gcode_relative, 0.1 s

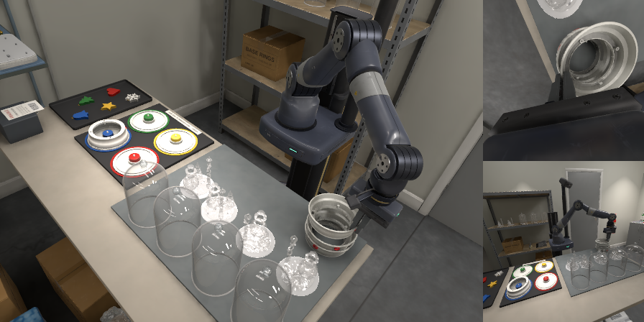R 415 448 117, 1 -8 -100, 0 -100 8, 3. Base. Camera 1031 569 763, -58 -49 -65, -69 72 8

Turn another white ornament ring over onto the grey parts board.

G91 G1 X-0.3 Y-20.2 Z6.8 A5.1 B0.1 C0.1 S0.0
